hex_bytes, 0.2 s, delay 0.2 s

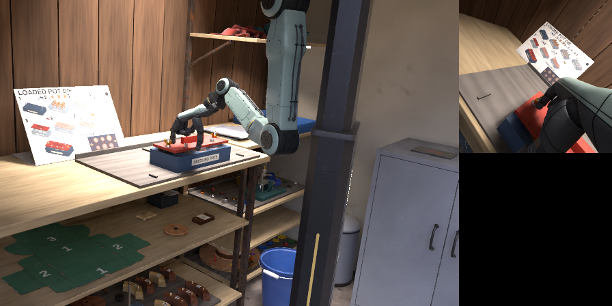R -132 408 1647, -9 100 3, -94 -9 34, 56, tips 20 5 149, 19 108 150, 8 52 90, -14 48 79. Base. Camera 528, 2 25 97, 100 -8 0

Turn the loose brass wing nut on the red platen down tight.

8158EB8177F87F97F183D800800800800800800800800800800800800800800800
